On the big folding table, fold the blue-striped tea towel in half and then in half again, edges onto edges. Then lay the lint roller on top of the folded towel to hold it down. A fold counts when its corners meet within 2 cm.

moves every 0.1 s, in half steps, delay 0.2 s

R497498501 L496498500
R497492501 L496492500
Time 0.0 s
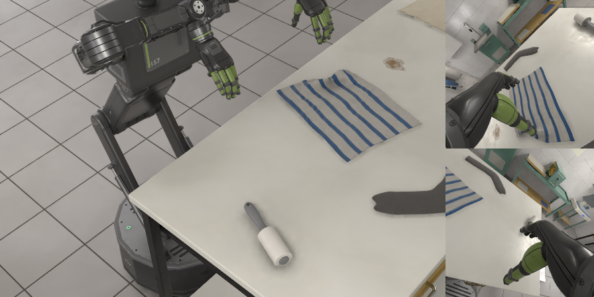C544 R480794621500600499562499421096t515488623i521606624m504606625r487607622l472604602e408734589 L544786669499600501438499578096t515512623i521394624m504394625r487393622l472396602e530759761

R496478500e502482501 L497478501e500482500
R496462500e500464500 L498462499e500466500
R496456499e502456501 L496454499e500458500
R496462499e502460501 L496460499e502464501
R497470501e504468500 L497470501e502474501
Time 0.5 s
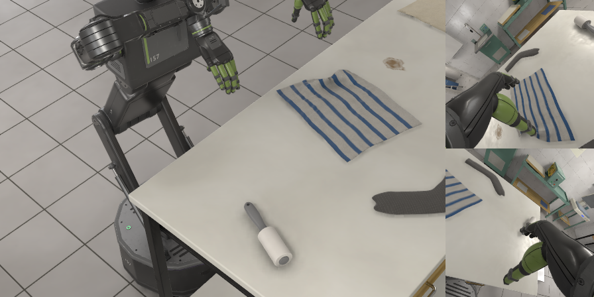C544 R480788621500600499562500421096t515488623i521606624m504606625r487607622l472604602e407730589 L544780669499600501438499578096t515512623i521394624m504394625r487393622l472396602e530755761

Re504484501 L497486501
hold
hold
R496496500
hold
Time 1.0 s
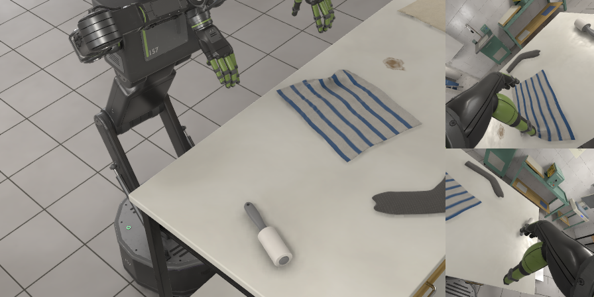C544 R480784621500600499562500421096t515488623i521606624m504606625r487607622l472604602e408724589 L544776669499600501438499578096t515512623i521394624m504394625r487393622l472396602e531749761

hold
L498498499
L502500501
L507504505497498501500
L511508504497496501500e500512506
L513512505497494503500e497508508
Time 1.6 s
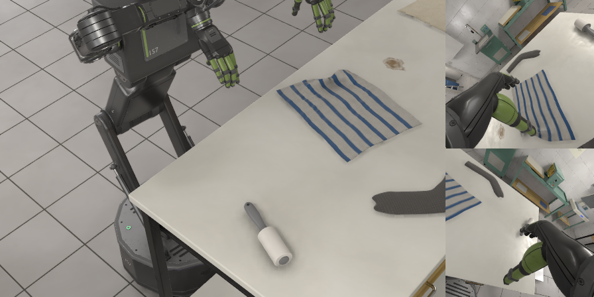C544 R480784621500600499562500421096t515488623i521606624m504606625r487607622l472604602e408724589 L544776669499600501438499578096t515512623i521394624m504394625r487393622l472396602e531749761

L518514504495494502500e499516508
L522518504495494502500e504528508
L524524505494492504500e502526505
L525528503494492504500e502526507
L523532500494494504500e503528503
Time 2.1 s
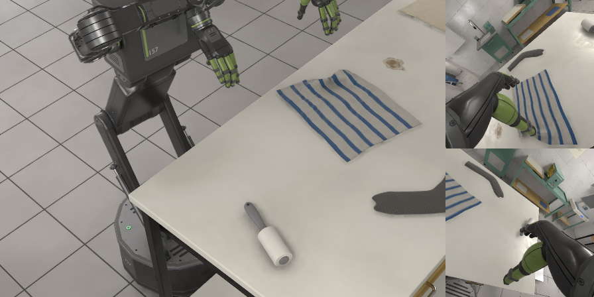C544 R480784621500600499562500421096t515488623i521606624m504606625r487607622l472604602e408724589 L550780670497600497434500575096t515512623i521394624m504394625r487393622l472396602e531754763

L522538498496494505500e506532502
L523542496496494505500e509538499
L521544491494496504500e510540497
L516548485494498504500e509534493
L513552481496500505500e512532490
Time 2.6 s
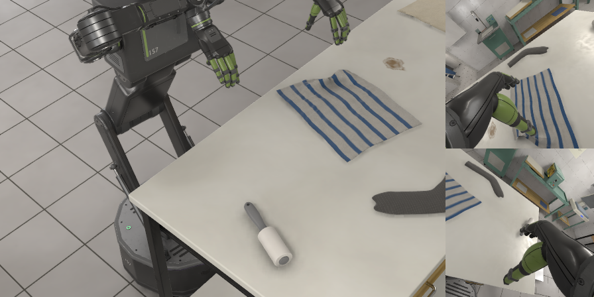C544 R480784621500600499562500421096t515488623i521606624m504606625r487607622l472604602e408724589 L557790669492599492429500571096t515512623i521394624m504394625r487393622l472396602e532762764

L510552478
L506552472499502502500
Re504500501 L501554468499504502500e515530478
L498552465500506500500e516522478
L494550464501508498500e518518475
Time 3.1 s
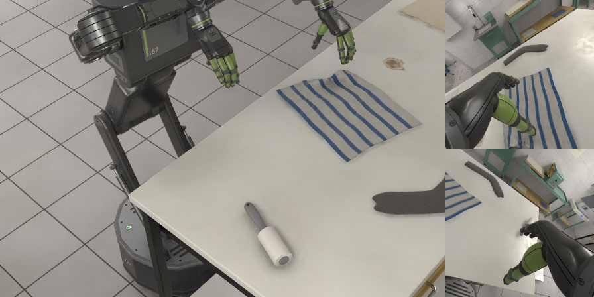C544 R480784621500600499562500421096t515488623i521606624m504606625r487607622l472604602e407724589 L561804663488599488429500571096t515512623i521394624m504394625r487393622l472396602e535772760

L489552462501510498500e517516472
L488546464501510496500e517510472
L487542465504510495500e515510469
L486538467505512493500e515508469
L486536469505512493500e514506467
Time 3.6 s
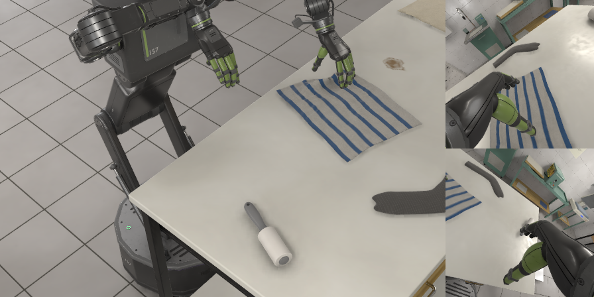C544 R480784621500600499562500421096t515488623i521606624m504606625r487607622l472604602e408724589 L560819653488599490435500576096t515512623i521394624m504394625r487393622l472396602e540777753

L487532472505510493500e514500469
L487528476505510493500e512494474
L489524479503510492500e510496474
L491520484503508492500e508498479
L492516486505508493500e508492477
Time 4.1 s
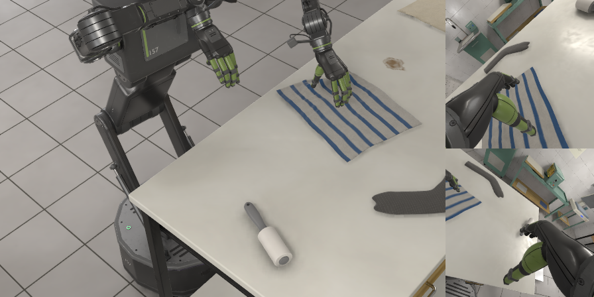C544 R480784621500600499562500421096t515488623i521606624m504606625r487607622l472604602e408724589 L557829645493600496444500583096t515512623i521394624m504394625r487393622l472396602e544778744

L493512489505508493500e507492481
L495508492502506494500e504496489
L495506496501504496500e503496492
L497502497501502496500
L496500499
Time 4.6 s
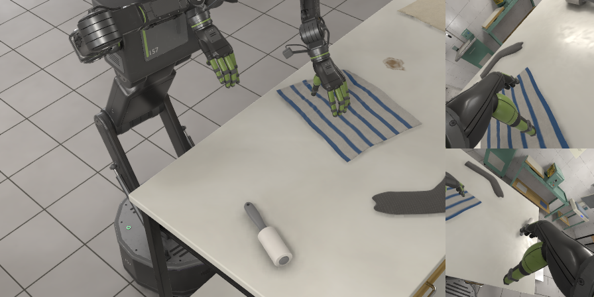C544 R480784621500600499562500421096t515488623i521606624m504606625r487607622l472604602e408724589 L556834642499600499450500586096t515512623i521394624m504394625r487393622l472396602e545776740

hold
hold
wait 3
L496494500
hold
L496496500
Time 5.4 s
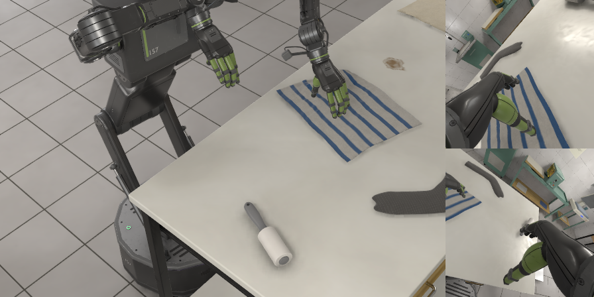C544 R480784621500600499562500421096t515488623i521606624m504606625r487607622l472604602e408724589 L556834641500600500450500587096t515512623i521394624m504394625r487393622l472396602e546776739

hold
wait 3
R492502504504500501500
R489508507510500502500
R485512512518500504500e491510488
R481516517523502506500e488512487
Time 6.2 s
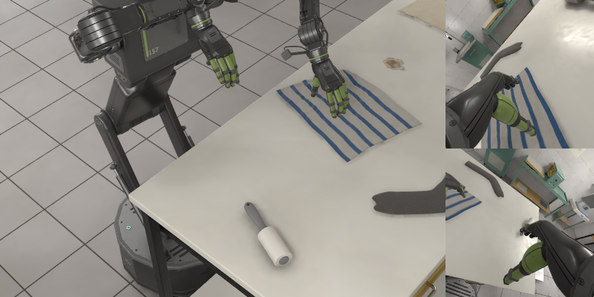C544 R480784621499600500562501421096t515488623i521606624m504606625r487607622l472604602e408724589 L556834641500600500450500587096t515512623i521394624m504394625r487393622l472396602e546776739

R477518521530502507500e485518482
R473520528536502507500e480522478
R469518533542502507500e475526474
R465516538548504509500e472530473
R464510544552506509500e470532472
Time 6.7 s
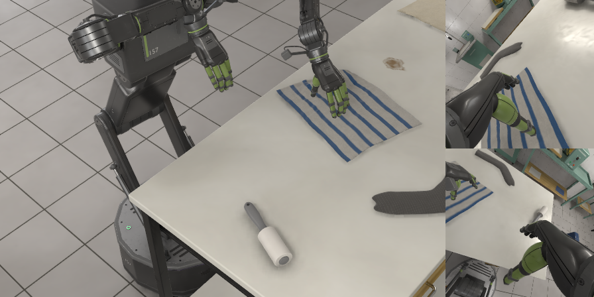C544 R475789627494597524560523424096t515488623i521606624m504606625r487607622l472604602e404728585 L556834641500600500450500587096t515512623i521394624m504394625r487393622l472396602e546776739

R465502549559510509500e464538470
R466490551563512508500e460542470
R469478550568514506500e455544473
R474464548573518505500e452548474
R480448542576524507500e451550478
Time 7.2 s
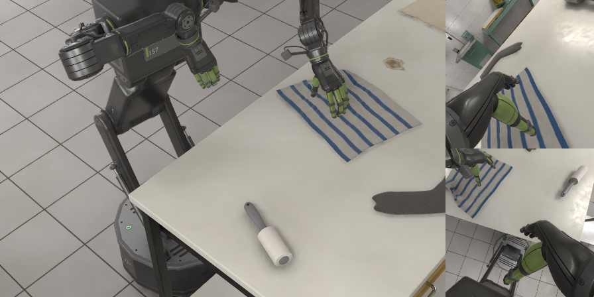C544 R466790642491571570551563442096t515488623i521606624m504606625r487607622l472604602e394737577 L556834641500600500450500587096t515512623i521394624m504394625r487393622l472396602e546776739

R491434531581528506500e449550481
R503422516583532505500e448548485
R514412497583538505500e449552488
R526406475583544507500e452550491
R535404451586548510500e455542496
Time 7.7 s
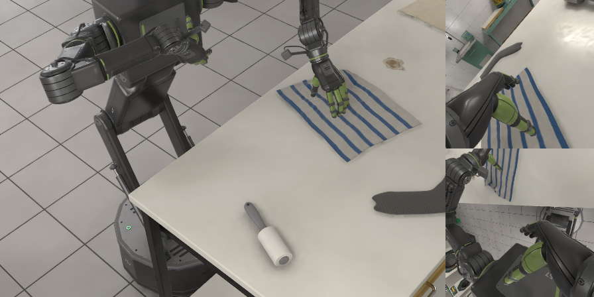C544 R464773653510506599539592490096t515488623i521606624m504606625r487607622l472604602e380750572 L556834641500600500450500587096t515512623i521394624m504394625r487393622l472396602e545776739

R543408429587550513500e460536498
R547420407586554517500e470540500
R550434388584554520500e475536499
R546456374583554524500e478530501
R541480364583554530500e483530500
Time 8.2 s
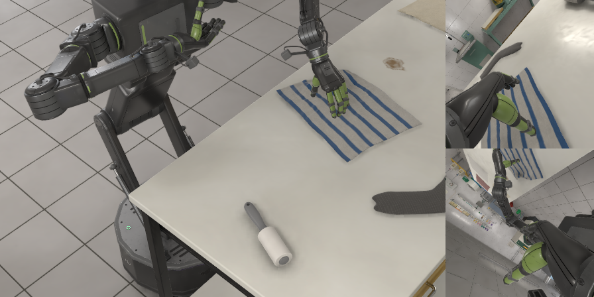C544 R476746636554442561538581544096t515488623i521606624m504606625r487607622l472604602e369761570 L556834641500600500450500587096t515512623i521394624m504394625r487393622l472396602e545776739

R530506362583552535500e487528501
R517532366581550536500e482524502
R506558374578546542500e484524503
R493576387578544543500e489526502
R478594404576540547500e489524502 L497496501
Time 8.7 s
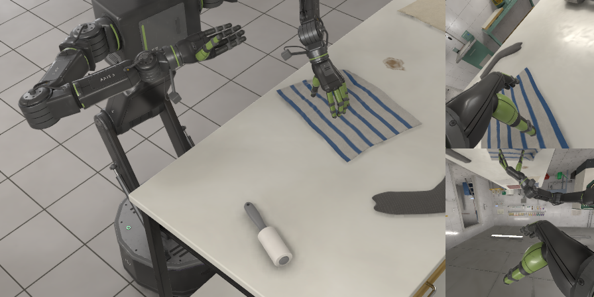C544 R488745597582448478549547573096t515488623i521606624m504606625r487607622l472604602e364768571 L556834641500600500450500587096t515512623i521394624m504394625r487393622l472396602e546776739

R464602423575536547500e483520505
R452610440574534548500e485522505
R441606459572530548500e483522506
R433600480570526547500e483520506
R427588495564524545500e485516507
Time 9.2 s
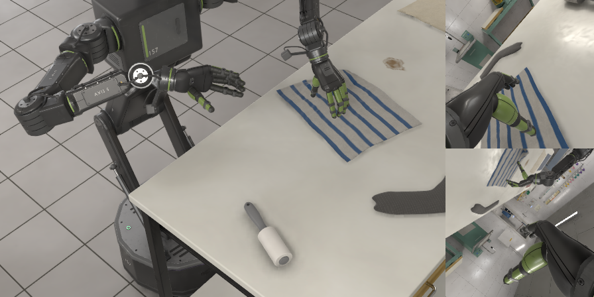C544 R481773570573518434564519575096t515488623i521606624m504606625r487607622l472604602e359774572 L556834641500600500450500587096t515512623i521394624m504394625r487393622l472396602e545776739

R425578507561520544500e480514508
R424564517558516540500e482512508
R425552524554512539500e485512507
R430538528549510535500e485512507
R434526529544508531500e485510507
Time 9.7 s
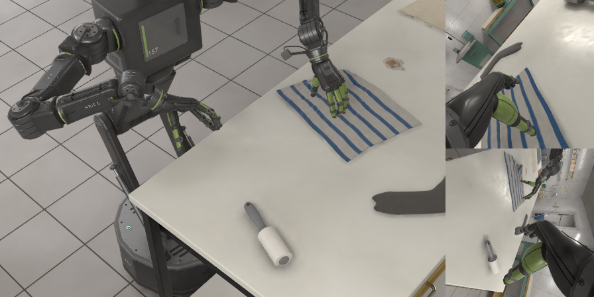C544 R460799570538579452574505567096t515488623i521606624m504606625r487607622l472604602e353778574 L556834641500600500450500587096t515512623i521394624m504394625r487393622l472396602e545776739

R440518529537506526500e489510507
R447512528532504522500
R455504524527502519500
R463502520524500517500
R472500518519500513500
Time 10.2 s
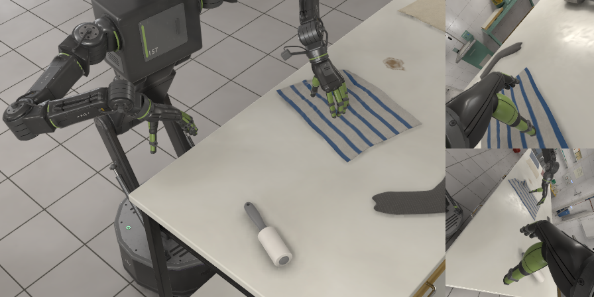C544 R442807578511598485578501562096t515488623i521606624m504606625r487607622l472604602e349781577 L556834641500600500450500587096t515512623i521394624m504394625r487393622l472396602e545776739

R481498512512500509500e497508501
R487498506507500505500
hold
hold
R499498502
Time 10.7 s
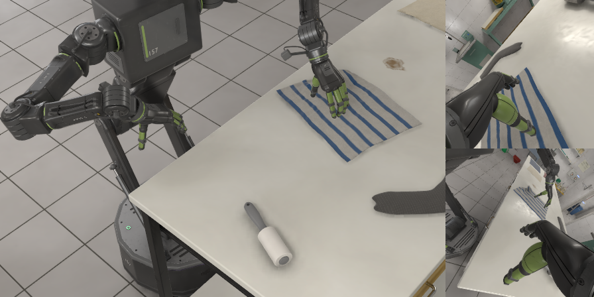C544 R435808583500600500578500562096t515488623i521606624m504606625r487607622l472604602e347782578 L556834641500600500450500587096t515512623i521394624m504394625r487393622l472396602e546776739

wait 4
R497496503
hold
hold
hold
Rt500510501i500490501m500489500r500489500l500492504 L497510501t500497501i500501500m500501500r500502500l500501501
Rt500512501i500488501m500488500r500488500l500491505 L497524503t500493502i500504501m500502500
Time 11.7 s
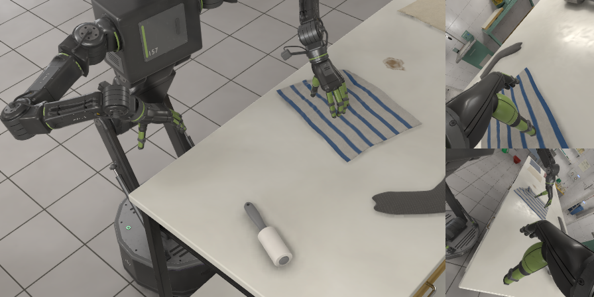C544 R435807583500600500578500562096t515488623i521606624m504606625r487607622l472604602e347781578 L556834641500600500450500587096t515512623i521394624m504394625r487393622l472396602e546776739

Rt500514501i500487500m500488500r500489500 L496538505t500496501i500502501
Rt500512500i500489500m500488500r500488500l501493503 L496548505500502500500t500501500i500499500
Rt500512500i500488500m500488500r500488500l501491503 L495552502i500499500
Rt500510500i500494500m500489500r500488500l500490502 L495548502t500503499
Rt500509500i500495500m500499500r500494500l500492501 L497538503
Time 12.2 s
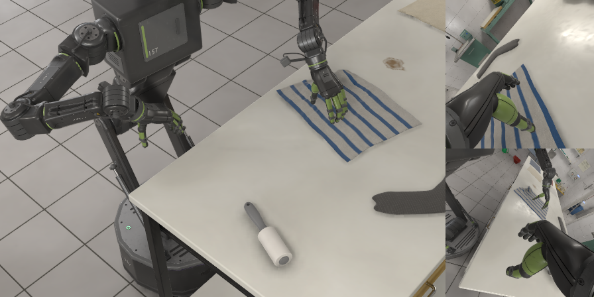C544 R435807583500600500578500562071t515504625i521589625m504591625r488591622l472595607e347781578 L555842642500600500451500587096t515508624i521396625m504396625r488395622l472397603e545779739

Rt500502500i500497500m500496500r500497500l500497500 L499528504
Rt500508499i500494499m500496499l500498500 L499522502
Rt501520497i500488499m500491499 L497518501
Rt500503500i500498500m500499500 L497508501
Rt500492501i500504501 L497502501
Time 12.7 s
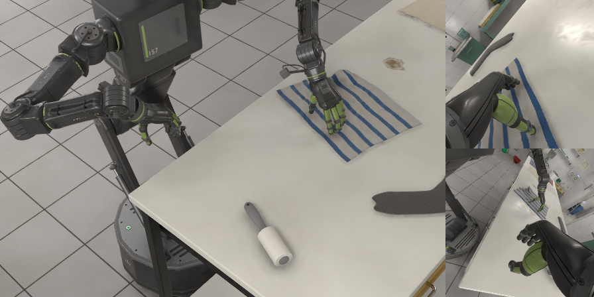C544 R435807583500600500578500562049t515516624i521579625m504580625r488580622l473583610e347781578 L555852642500600500451500587096t515511623i521396625m504396625r488395622l472397603e546782737

hold
Ri500503500
hold
hold
L501498503
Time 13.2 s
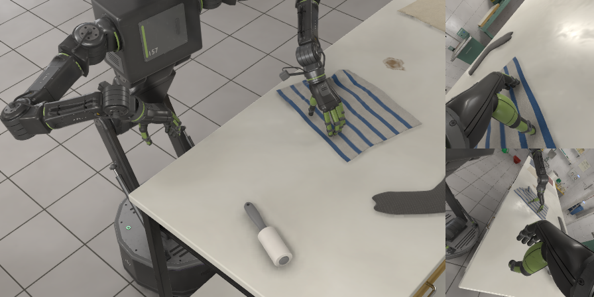C544 R435807583500600500578500562049t515515625i521579625m504579625r488580622l472582610e347781578 L555854642500600500451500587096t515511623i521396625m504396625r488395622l472397603e546782737

hold
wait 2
L499502502
L499506502
L497506501
hold
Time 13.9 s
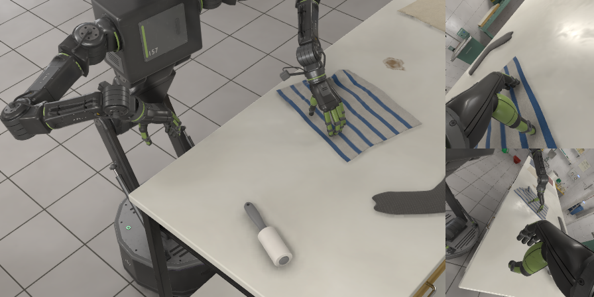C544 R435807583500600500578500562049t515515625i521579625m504579625r488580622l472582610e347781578 L555854642500600500451500587096t515511623i521396625m504396625r488395622l472397603e546783737

hold
L491504495
L484504486502498501500t500499500e506498479
L474504473501496503500
L464504463501496503500t501498501
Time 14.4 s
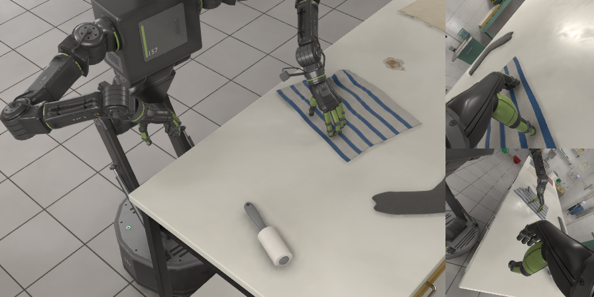C544 R434807583500600500578500562049t515515625i521579625m504579625r488580622l472582610e347782577 L555854641501600500451501587096t514511623i521396625m504396625r487395622l472397603e546783736

L458504457502496501500
L453504453502494501500m501500501
L452504450501494503500t502498500
L452506450501494503500m502500501
L452506450502494501500
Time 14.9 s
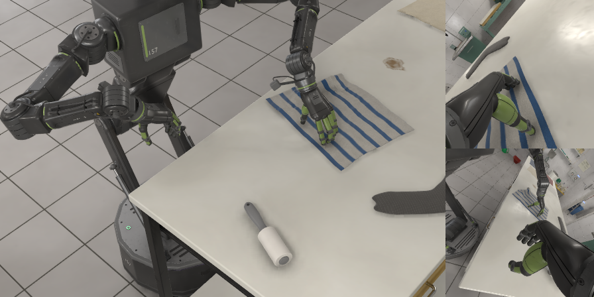C544 R434808583500600500578500562049t515515625i521579625m504579625r488580622l472582610e347781578 L547854631501600500447500585096t514511623i521396625m503395625r487395622l472397603e547785725

L450506452502494501500
L452506450501494503500m502502501e493512431
L452506450501494503500
L452506450501496503500t502498500
L451506452501496503500t502497501m501503501
